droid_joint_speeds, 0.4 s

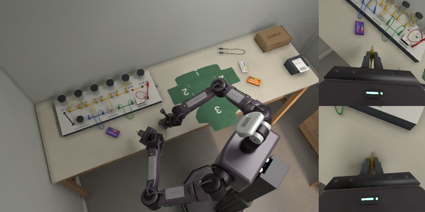R joints 73 18 -107 78 -44 -40 -39, 588 -41 876, 55 0 -84, 0 -100 0, 15. L joints 62 46 -84 101 -31 -50 -56, 612 140 983, 73 -4 -68, 12 -98 18, 11. Torso joints 836. Base. Camera 120 561 2612, 28 -36 -89, -78 -62 0

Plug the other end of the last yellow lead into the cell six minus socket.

[0.04, 0.00, -0.53, 0.25, 0.88, -0.62, -0.14, 0.93, 0.00, 0.00, 0.00, 0.00, 0.00, 0.00, 0.00, 1.00, 0.000, 0.000, 0.000, 0.000]
